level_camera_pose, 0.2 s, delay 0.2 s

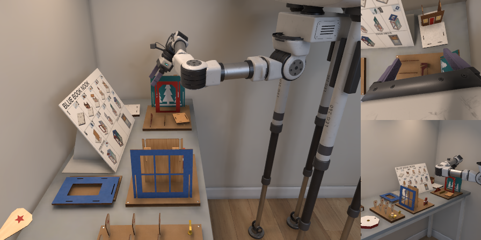R -133 409 1256, -58 81 -9, -16 0 99, 110. Base. Camera 588, 0 45 89, 100 0 0
R467602564442581491484500599110 B500500500

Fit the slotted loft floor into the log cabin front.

R492605560444582489481501598110
